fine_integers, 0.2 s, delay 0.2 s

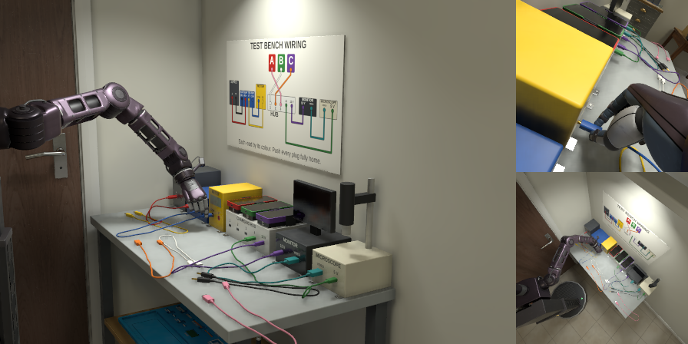R 250 -647 48, 14 -27 -95, -98 -20 -8, 0, tips 12 29 105, 13 47 105, 6 38 53, -8 36 47, -18 35 42. Base. Camera -1514 -351 523, 95 -25 -19, -26 -97 0
25026,-64680,4759,23069,-18993,4229,37,1194,2918,10468,1348,4669,10539,558,3761,5268,-832,3568,4659,-1812,3481,4243,0,0,0

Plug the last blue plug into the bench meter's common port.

25054,-64808,4764,23057,-18965,4278,813,1077,2319,10474,1228,5298,10585,557,3766,5264,-842,3588,4633,-1769,3434,4283,-1,-7,-2
